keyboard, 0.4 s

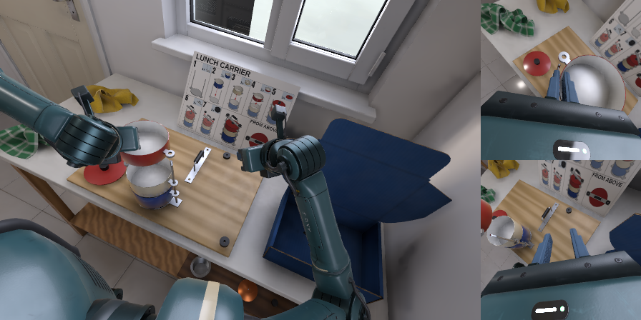R 79 404 383, -28 70 65, 92 1 39, 36. L -235 405 384, -21 70 68, 96 1 29, 7. Base. Camera 1387, 11 74 66, 99 -14 0

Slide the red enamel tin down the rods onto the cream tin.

L> a1 f12 s2 x7
